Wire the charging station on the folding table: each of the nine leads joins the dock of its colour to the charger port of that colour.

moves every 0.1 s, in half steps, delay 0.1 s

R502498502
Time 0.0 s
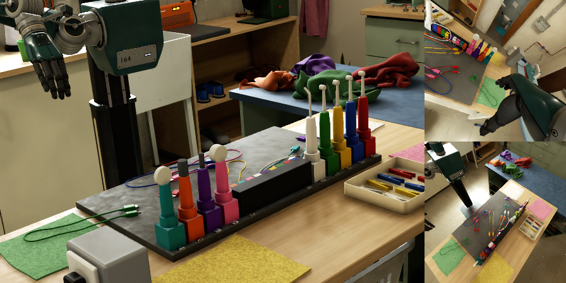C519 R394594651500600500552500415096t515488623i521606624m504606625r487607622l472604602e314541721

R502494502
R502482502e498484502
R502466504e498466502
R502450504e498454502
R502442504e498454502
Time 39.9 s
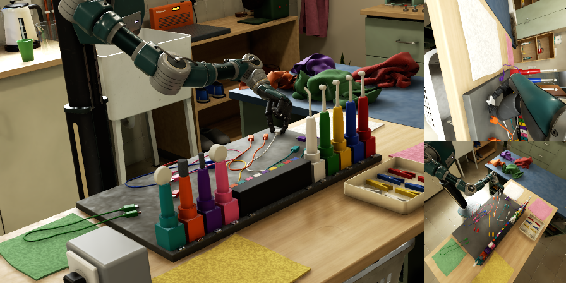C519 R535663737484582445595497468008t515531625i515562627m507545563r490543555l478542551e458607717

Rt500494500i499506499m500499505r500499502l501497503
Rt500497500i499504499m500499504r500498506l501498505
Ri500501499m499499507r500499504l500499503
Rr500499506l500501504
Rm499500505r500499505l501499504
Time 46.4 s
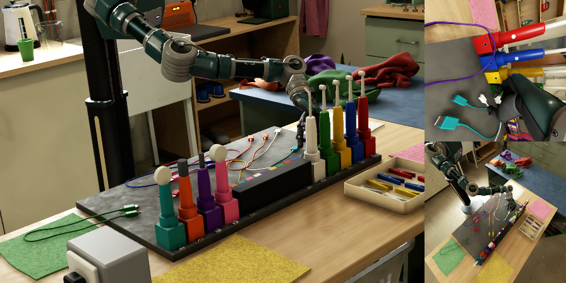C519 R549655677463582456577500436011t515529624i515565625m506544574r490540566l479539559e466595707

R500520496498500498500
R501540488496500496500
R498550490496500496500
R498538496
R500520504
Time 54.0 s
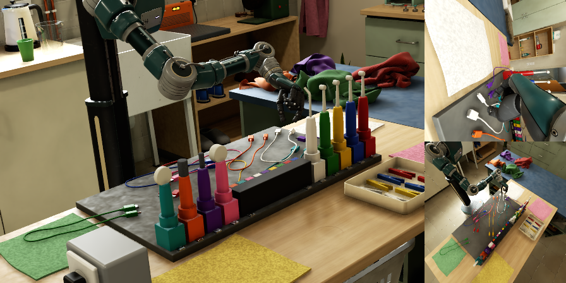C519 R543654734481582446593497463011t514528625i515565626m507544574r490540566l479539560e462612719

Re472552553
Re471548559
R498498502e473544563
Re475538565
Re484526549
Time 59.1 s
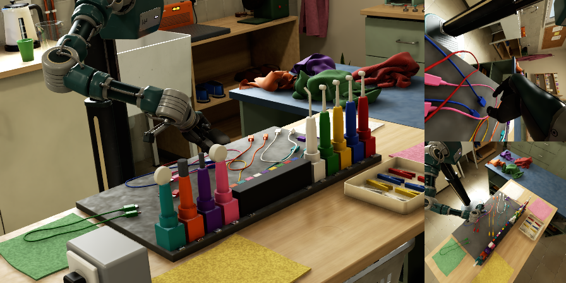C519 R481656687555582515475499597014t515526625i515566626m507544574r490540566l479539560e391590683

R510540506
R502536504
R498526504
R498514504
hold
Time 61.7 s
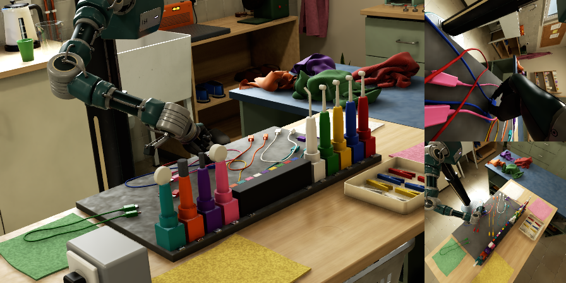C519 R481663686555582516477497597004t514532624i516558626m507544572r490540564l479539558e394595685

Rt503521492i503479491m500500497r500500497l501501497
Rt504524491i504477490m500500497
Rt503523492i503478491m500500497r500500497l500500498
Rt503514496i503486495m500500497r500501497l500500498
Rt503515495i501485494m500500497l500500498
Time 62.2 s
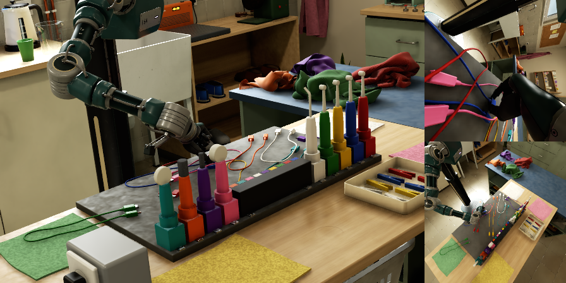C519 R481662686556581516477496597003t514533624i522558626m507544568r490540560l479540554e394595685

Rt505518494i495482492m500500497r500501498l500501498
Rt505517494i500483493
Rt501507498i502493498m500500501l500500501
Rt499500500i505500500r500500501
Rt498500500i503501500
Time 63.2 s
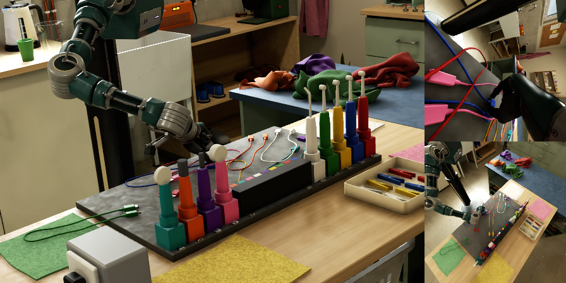C519 R481663686555582516477497597010t512527624i520560624m507544567r490540559l478540554e394595685

Rt502500500i495511501m500500506r500500504
Rt503501500i496509501r500501503l500500503
Rt502501500i496506500r500500502
Rt502507499i500495499r500500502l501500502
Rt502517496i502483496m500500498r500500499l501501499
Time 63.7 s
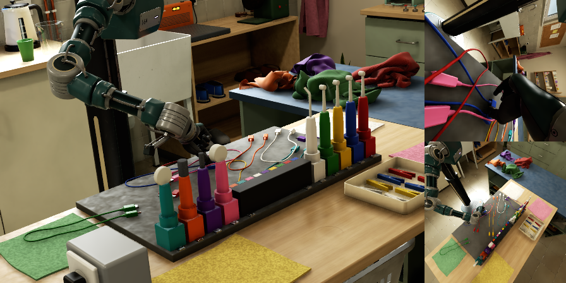C519 R480663686555582516477497597017t514526624i514572625m507544573r490540565l479539558e394595685

Rt503527491i504473491m500500497r500500497l501500497
Rt503524491i504476491m500500497
Rt502513496i503486496m500500497r500500497l501500498
R498498502500498500500t501504499i501495499m500500497r500500497l500500498
R500498502500492500500t500497501i500503501m500500497l500500498
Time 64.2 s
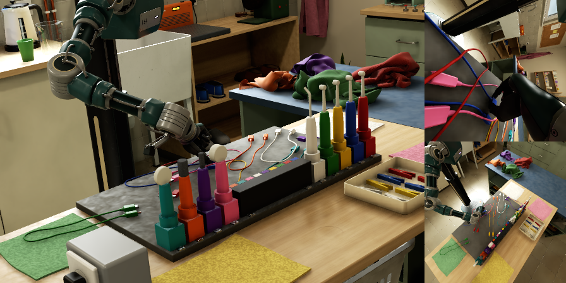C519 R480663686555582516477497597003t515535623i516562624m507544569r491540561l479539556e394595685

R502500500500484500500m500500497r500500497l500500498
R506500500500476500500t499497501r499501499l500501499
R506500500500472500500t500499501m499500500r499501500l500501500
R506500500500476500500t500496501m499500503r500501502l500500502
R504500500500482500500t500494501i499502501m500498505r500499504l500498504
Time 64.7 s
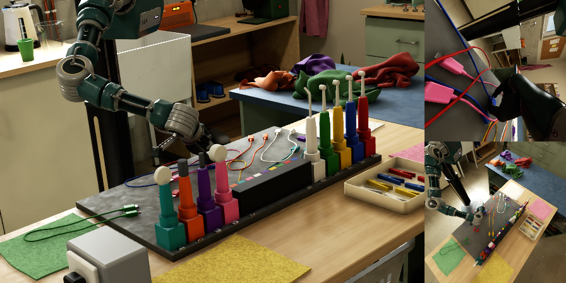C519 R481663686551582525461496592006t515533624i516565625m506544566r490541559l479540554e400597685

Rt500492501m500498505r500498504
R500500502500496502500t500492501m500499504r500498503l501499503
Rt501493501r500500502
Rt501503501i500494500m500502503r500501503l500501502
hold
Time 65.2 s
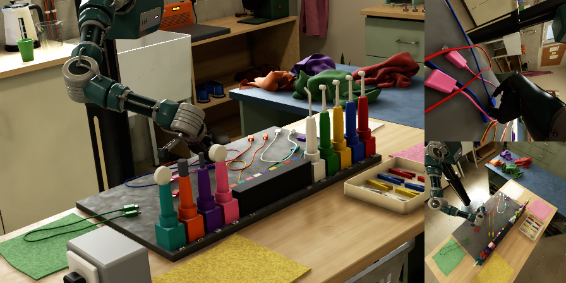C519 R481663686549582529455496589012t514527624i515567626m506542572r490539564l479538558e404598685

Rt501505500i501494500
Rt501507500i501493500
Rt501507500i501494500
Rt501505499i500498499
Rt502512496i501489496m500500499r500500499l501500499
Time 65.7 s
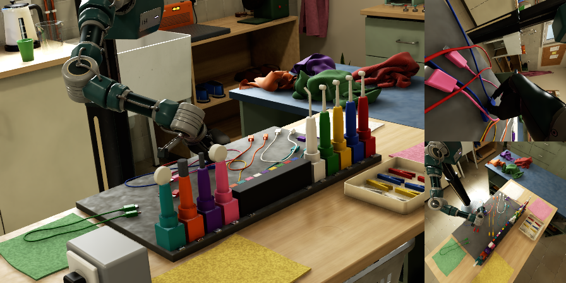C519 R481663685549582528455496589006t514531626i516560627m506544574r490540566l478539560e403598685

Rt503521492i503480492m500500497r500500497l501500497
Rt505528488i505473488
Ri505474488m500500497r500500497l501500497
Rt505527489i505474488m500500497r500500497l501500497
Rt504524491i504476490m500500497r500500497
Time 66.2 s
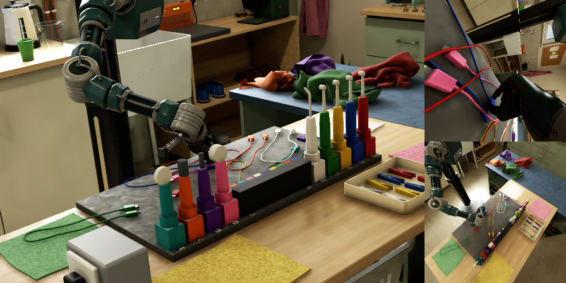C519 R482663686549582529455496589003t513533624i516558626m506544571r490540563l479539556e404598685

Rt505527489i505474488m500500497r500500497l500500498
Rm500500497r500500497l500500498
Rm500500497
Rt504520493i504481492m500500497r500501498l500501498
R488498501t504523491i504478490m500500497
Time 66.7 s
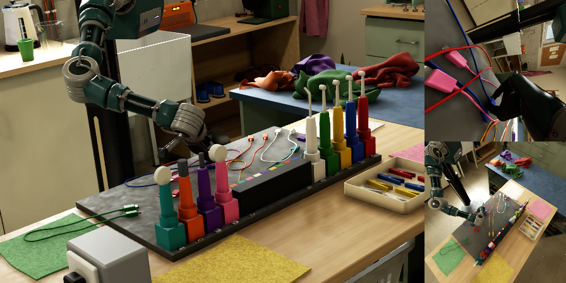C519 R482663686549582529455496589004t513533624i516558626m507544566r491539558l479539553e404598685

R466496495t505526490i504475489m500500497e474480493
R448480490498500500500t505527489i502474488m500501498r499501499l500501499
R450450488
R479430487500510498500t506520493i502481492m500501499l500501499
R515438485500524500500t506517495i501484494r500501499l500501499
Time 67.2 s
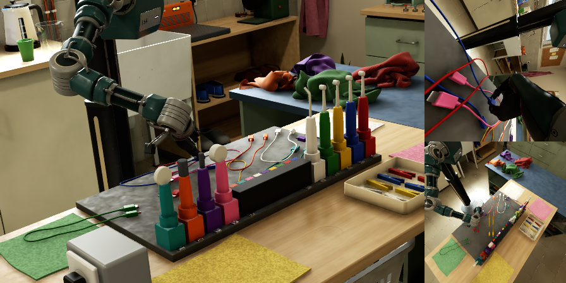C519 R473657683550582528456496590004t512533624i517558626m507545563r490541557l478541551e396592683

R541460480500536500500t506513497i501488496
R551480478502538500500r500502499
R551490478502540500500t503515495i502486495
R551494480500540500500t501514496i501487496
R551492480500540498500t501515495i502486495
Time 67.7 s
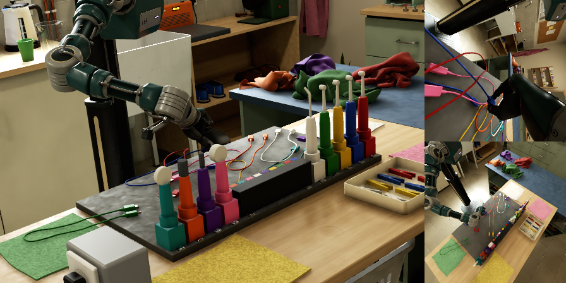C519 R484650677555582512485495599005t516532625i516559626m507545562r490543556l478542550e394589682

R551494480500538498500t501518494i503483493
R553494480500538498500t502520493i504480492e514506499
R553496480500540500500t502518494i503483493
R553496478500540500500t503520493i503481492
R553498480500540498500t503522492i502478491
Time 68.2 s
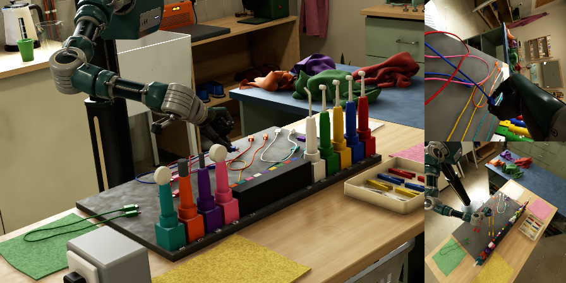C519 R497649671556582494519495598005t514532625i517558626m507545562r490543556l478542550e397591682

R553498480498540498500t504525490i504476489
R553500480498540498500t504527489i503474488
R553500478500538500500
R553502480500538500500
R555502480500540498500
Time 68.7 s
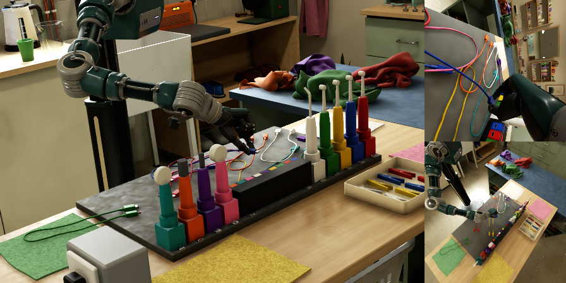C519 R511649664551582475550494586004t514533624i516558626m507545562r490543556l478542550e402594683

R555502478498540498500e532504499
R555506476498538498500
R553512476498534498500
R543524480500524500500
R529530481500514500500
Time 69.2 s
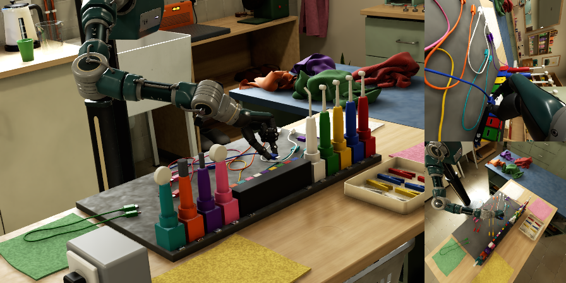C519 R524651657542582460575494566004t514533624i516558626m507545562r490543556l478542550e411596683

R515526487
R504514496t504523491i504477490
Rt503516495i502484494
R498498504t502513496i502487495
hold
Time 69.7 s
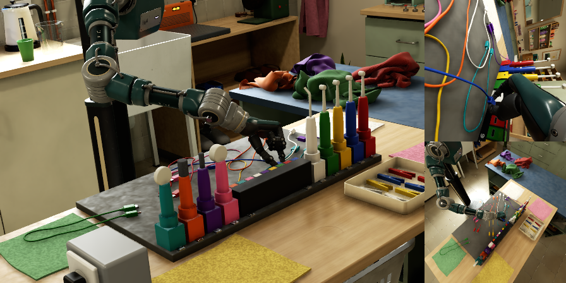C519 R527656654540582459577494563005t514532624i516559626m507545562r490543556l478542550e416599685

hold
Ri502487496
R502498500498500500500
R508498492494500500500
R513498489492498502500i502485495
R512498491492498502500
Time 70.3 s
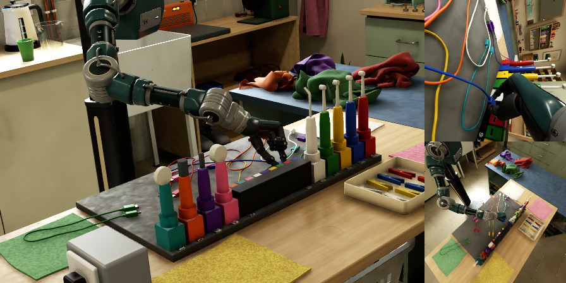C519 R528656653540581457577496564005t514532624i516559626m507545562r490543556l478542550e417599685

R508498494
hold
R498498502498500500500
hold
hold
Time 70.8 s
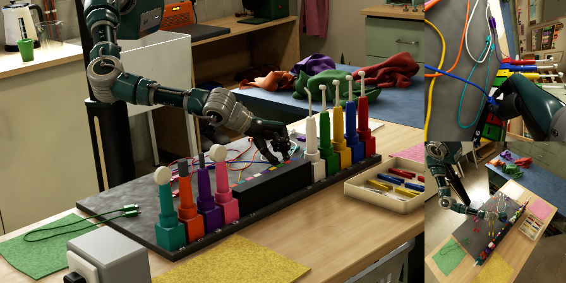C519 R530656651540580455576498564005t514532624i516559626m507545562r490543556l478542550e420599686

hold
R502498500
R504496498
R506496496
R504496496
R500496498
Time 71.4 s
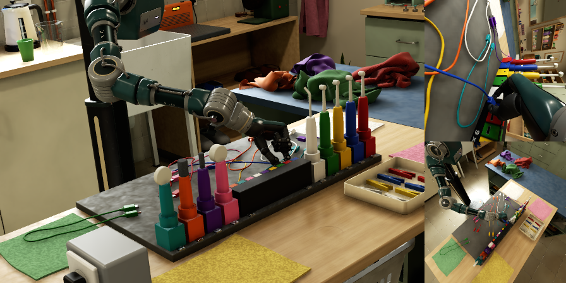C519 R530656650540580455577498564005t514532624i516559626m507545562r490543556l478542550e421599686

R498496498
R502498500t501515495i503484494
R506498504
R504498502t501518495i503481493l500500501
R500500498t502521493i503480492
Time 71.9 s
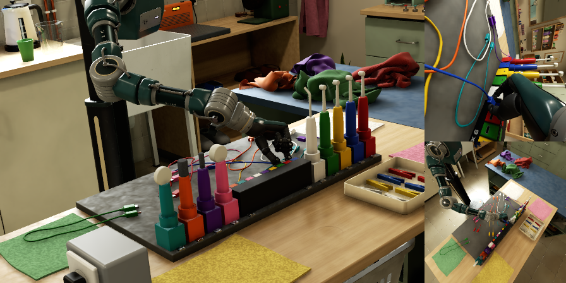C519 R531656650540580455576498564005t514532624i516558626m507545562r490543556l478542550e422599686

R500500496t502524491i504477490
R502498496t503526490i505475489
R506496494t503529489i505472487
R508498492t503528489
R509498488
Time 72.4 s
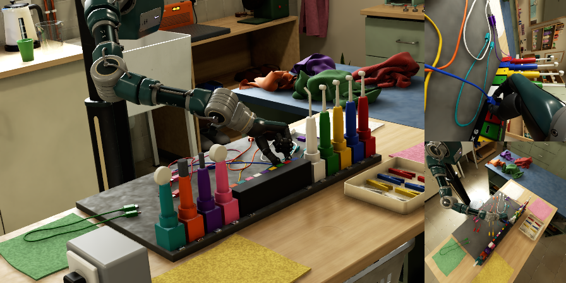C519 R531656649540580455576498565004t515533624i516558626m507545562r490543556l478542551e423600686

R509498486
hold
hold
hold
R506496490t502536483i506467481
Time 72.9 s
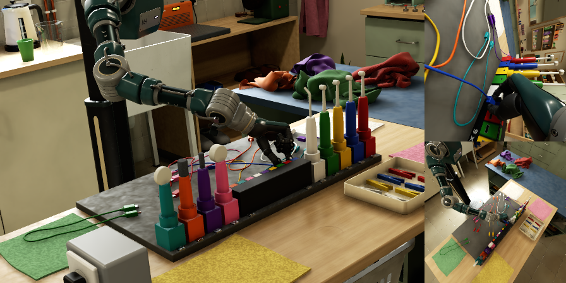C519 R532656649540580456576498565004t516532625i517558626m507545562r490543556l478542551e424600687

R509494488t502537482i506465480
R511496486t502537482i506465479
R511496486
hold
hold
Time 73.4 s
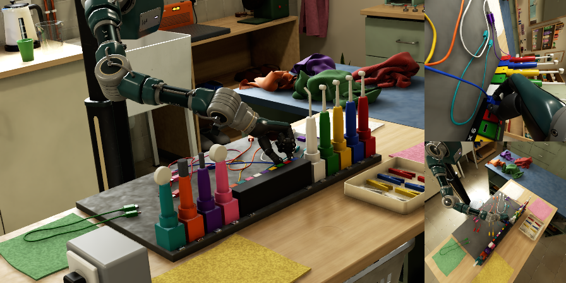C519 R533655648540580456576498565004t516533624i517558625m507545562r490543556l478542551e426600687

R502498496
R500498500t501529488i505472486
R498498500t500510497i501490496
R500498500t500499500i501500500
Rt501499500i501501500
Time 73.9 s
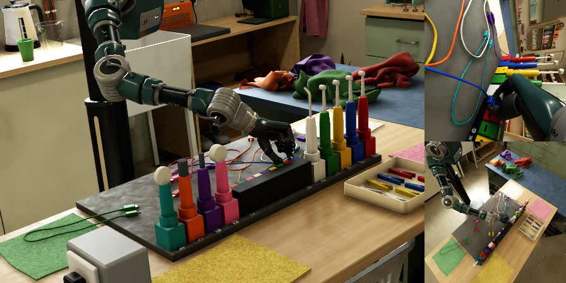C519 R532656648540580455576498565005t515532624i516559626m507545562r490543556l478542551e425600686

Rt500498500i500501500
Rt500498500i500501500
Rt500495500i499505500m500500502r500499501l500499501
Ri499507499m500497504r500499502l500500503
Rt499498500i498505500m500497506r500498506l500499504
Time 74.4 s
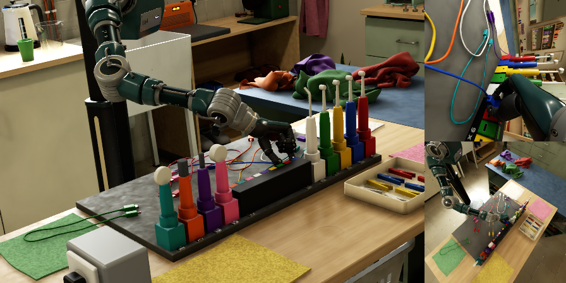C519 R533655647540580455577498564012t516528625i516563626m507545563r490542556l478541552e425600686

Ri499502500m500499504r500499504l501497504
Rt499501500m500500503r500497504l501498505
Rm500500502r500498503
Rm500500502r500499503
Rm500500502l501500502
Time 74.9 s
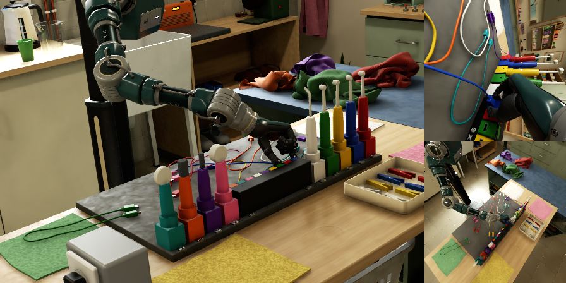C519 R533656647540580455577498564013t515527625i515567626m507543569r490539563l478539558e425600686

Rm500500502r500500502
Rm500500502r500501502
R494486508m500500502
R487466515m500500502
R471454519500506500500
R451458516500516500500m499501502e437464475
R436472509500526502500
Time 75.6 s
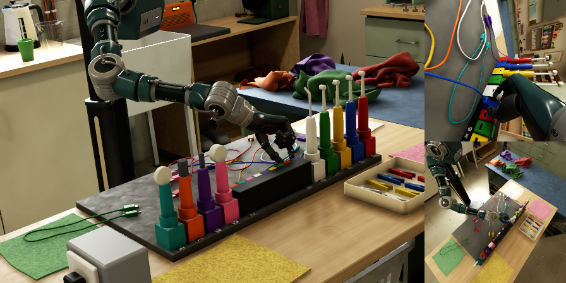C519 R530650649539580454577498563013t515527625i515567626m507542573r490540566l479539560e420597684

R430488501500534502500
R428498495502538500500
R428502493502540500500
R428500491502540500500
R428502493502542500500
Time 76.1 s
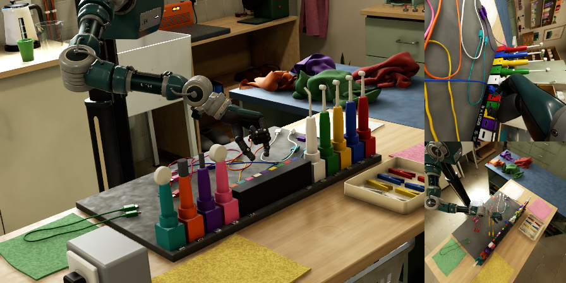C519 R513647648524580446592499539013t515527625i515567626m506543574r490540566l479539560e402589681

R426502489500542500500
R426502489500542500500
R428500489500540500500
R428500489502540500500
R428502489502540502500
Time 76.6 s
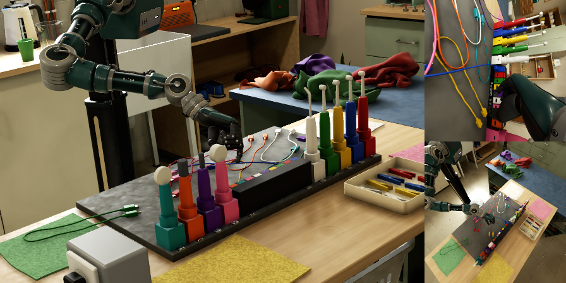C519 R494648645504581441600498505013t515527625i515567626m506543574r490540566l479539560e389588683

R427502487500542502500
R426502489500542502500
R426504489502540500500
R431506487502538500500
R436510489500536502500
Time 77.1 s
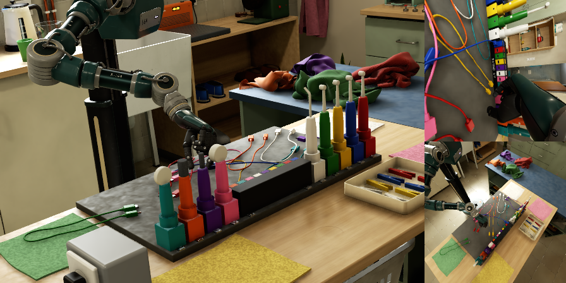C519 R475649642484581444596499471013t515527625i515567626m506543574r490540566l479539560e381583684

R448516492500530502500
R462526494500522500500e496502502
R476526497500512500500e498508504
hold
hold
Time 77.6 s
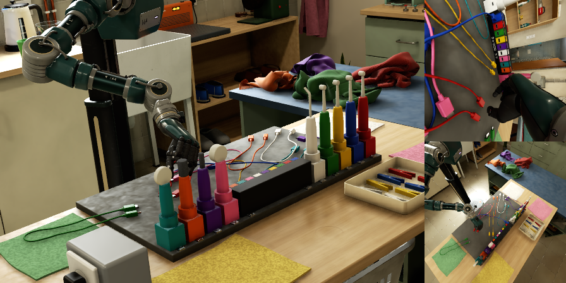C519 R463654639472582450587499450013t515527625i515567626m506543574r490540566l479539560e379583684

R500498504
hold
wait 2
R500508500500508498500
R500518500498514498500
R500532500498518496500
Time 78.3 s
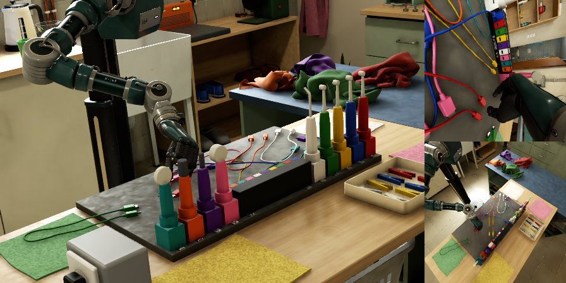C519 R463655639471582450586499448013t515527625i515567626m506543574r490540566l479539560e379584685

R502538500498516496500
R500540502498510498500
R500530504498504500500
R498516504
hold
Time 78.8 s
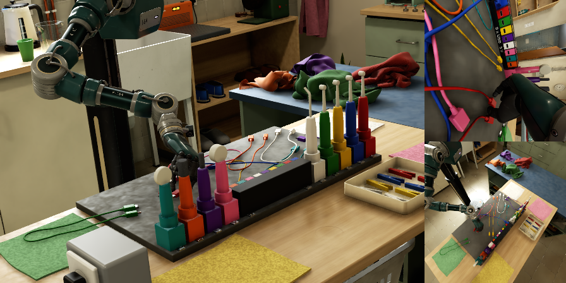C519 R463663639467582453580497440013t513527625i515567626m506543574r490540566l479539560e382595689

Rt503499500
hold
Rt504499500
R496504502500498500500
R496498506500494500500t505500500
R496496508500492500500t503504501i500494500
hold
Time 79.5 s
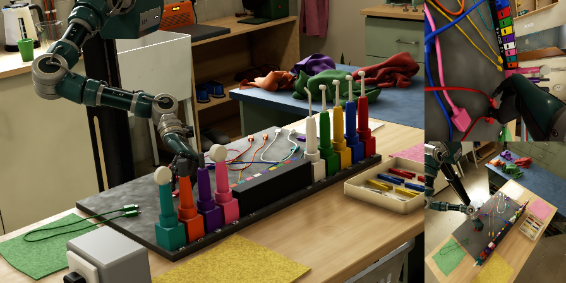C519 R463663639468582452580497441013t513527624i515567626m506543574r490540566l479539560e381595689

Rt501504501i500494500
R500498504t501506500i501494500
Rt501507500i501494500
Rt501503499i500497499
Rt502513495i502487495m500500499r500500499l500500499
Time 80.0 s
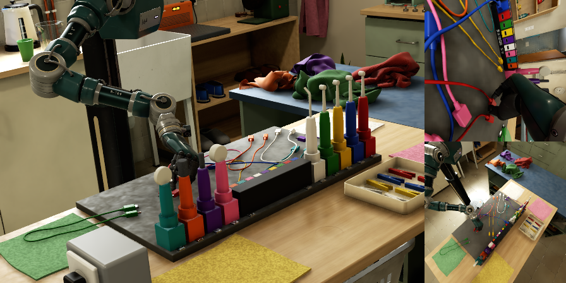C519 R463663640469582451582497443006t514531625i516560626m506543574r490540566l479539560e380594689

Rt503524491i504477490m500500497r500500497l500500497
Rt503525491
Rt502515495i502486495m500500497r500500497l501500497
Rm500500497r500500497l501501497
Rm500500497
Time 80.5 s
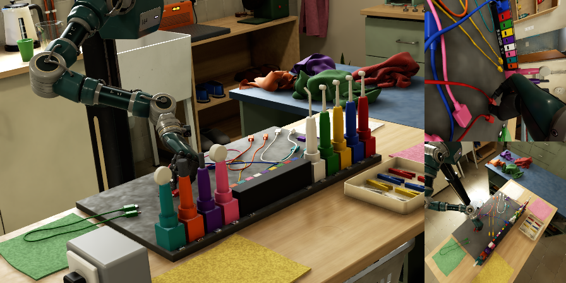C519 R463663640469582451582497443004t514533624i516559626m506544571r490540563l479539557e380594689

Rm500500497r500500497l500500498
Rm500500497r500500497l500500498
hold
R500494502m500500497r500501498l500501498
R500474502
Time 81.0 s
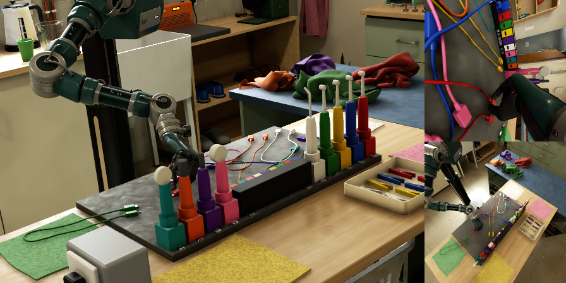C519 R463663640469582451582497443004t514532624i516559626m506544567r490540558l479540553e380594689

R502452504500498500500m500500497
R516438507500486500500r499501499l500501499
R531440513500476500500
R545456516500466500500m500501499r500501499l500501499
R551476518500462498500
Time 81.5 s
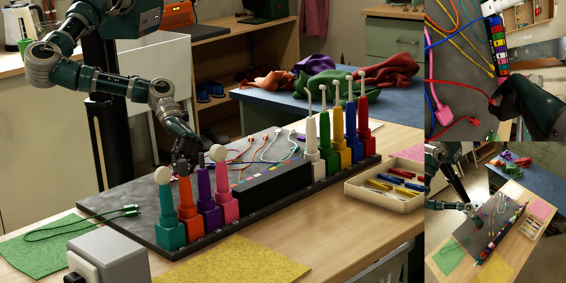C519 R467651641475582448588497452004t514532624i516559626m506544564r490541557l478542551e379586686

R553488516500460498500t503517495i503485494r500502499
R553492516498460498500t502520494i503482493
R553494518498460498500t503522492i504479491
R553496518500460498500t503525491i504476490
R553496516500460498500t504528489i504474488
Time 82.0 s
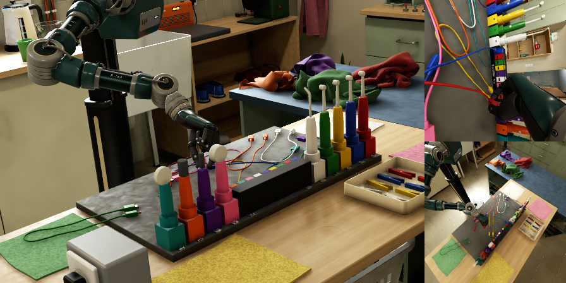C519 R482649645495581442599496484004t514533624i520558626m506545563r490543556l478542551e382584684

R553496516500458498500t506529487i501471485
R553496516500458500500t508529488
R553496514500460500500i506472486
R553500516500460498500
R553500516502460498500
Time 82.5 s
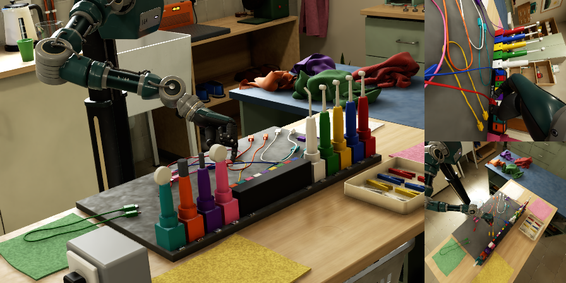C519 R496649648515582444598496519004t513533624i516558625m506545563r490543556l478542551e388584681

R553500516500460498500
R553498514500460498500
R553502514500460498500
R556502512500460498500
R554510510500462498500
